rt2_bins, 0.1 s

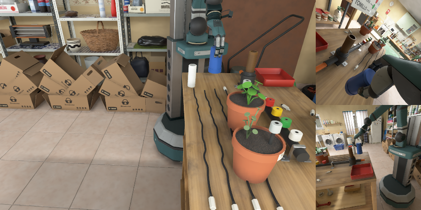R 514 -132 976, 0 0 -100, 95 -31 0, 46, tips 15 15 124, 21 76 125, 4 76 125. Base. Camera 1338 -657 1249, -83 25 -50, 30 96 -1

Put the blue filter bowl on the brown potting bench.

0 128 128 124 128 128 128 172 128 128 128 128 128 128 128 128 128 128 128 128
